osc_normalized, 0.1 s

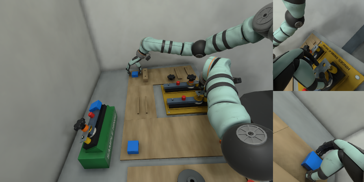R 616 -494 23, 0 0 -100, 100 -5 0, 54, tips 13 6 105, 20 72 105, 5 73 105. L 294 -187 64, 0 1 -100, 2 100 1, 13, tips 15 -22 91, 14 -56 91, 5 -38 53. Base. Camera 533 331 501, 9 -79 -60, -99 -2 -11

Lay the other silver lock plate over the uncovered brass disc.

[0.000, 0.000, 0.000, 0.000, 0.000, 0.000, -0.34, 0.000, 0.000, 0.000, 0.000, 0.000, 0.000, 0.000, 0.000, 0.000, 0.000, 0.003, -0.004, 0.000, 0.000, 0.000, 1.00, 0.000, 0.000, 0.000, 0.000, 0.000, 0.000, 0.000, 0.000, 0.000, 0.000, 0.000, 0.000]
